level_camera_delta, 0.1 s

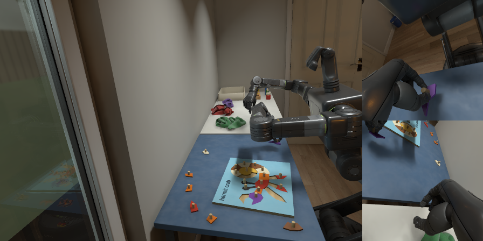R 462 486 1561, 0 100 0, -68 -1 -73, 12, tips 15 28 124, 15 66 126, 6 43 74, -10 40 66, -22 40 59. L 505 570 1211, -1 100 -1, -99 -1 -15, 1, tips 15 -36 124, 16 -57 125, 6 -45 63, -10 -42 56, -22 -42 51. Base. Camera 639, -3 30 95, 99 11 0

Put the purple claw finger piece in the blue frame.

R500500500500500500501t500499500i500500499m500500500r500500500l500500500 L464496454498478500499t501486495i502513495m500500500r500500500l501500500 B500500500
